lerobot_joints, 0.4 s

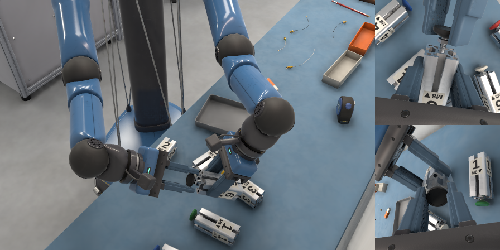R joints -5 66 39 60 -92 149, 745 40 158, 2 87 -48, 73 -34 -59, 29. L joints -1 71 40 32 -108 102, 745 92 135, 0 -51 -86, -100 0 0, 40. Torso joints 487. Camera 1245 -43 870, -68 11 -73, 16 99 0
{"right_j1.pos": -5.3, "right_j2.pos": 66.3, "right_j3.pos": 38.9, "right_j4.pos": 60.4, "right_j5.pos": -91.8, "right_j6.pos": 149.2, "right_grip.pos": 31, "left_j1.pos": -1.0, "left_j2.pos": 71.2, "left_j3.pos": 39.8, "left_j4.pos": 32.0, "left_j5.pos": -107.6, "left_j6.pos": 101.8, "left_grip.pos": 42, "t1.pos": 487.4}

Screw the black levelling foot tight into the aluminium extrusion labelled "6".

{"right_j1.pos": -5.4, "right_j2.pos": 65.7, "right_j3.pos": 40.6, "right_j4.pos": 59.7, "right_j5.pos": -92.0, "right_j6.pos": 167.5, "right_grip.pos": 29, "left_j1.pos": -1.1, "left_j2.pos": 71.1, "left_j3.pos": 40.0, "left_j4.pos": 31.7, "left_j5.pos": -107.8, "left_j6.pos": 102.0, "left_grip.pos": 32, "t1.pos": 487.5}
